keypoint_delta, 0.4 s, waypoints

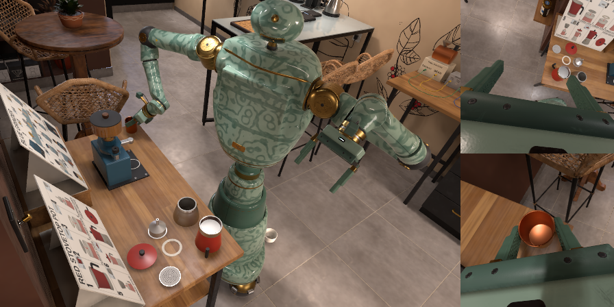R -358 946 1313, -69 68 22, 29 -2 96, 57. L 301 541 610, -53 75 -40, -64 -4 77, 110. Base. Camera 1005, 9 63 77, 99 -14 0

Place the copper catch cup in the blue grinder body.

R500493499503501509496500491 L500500500501500500501500500 B500500500
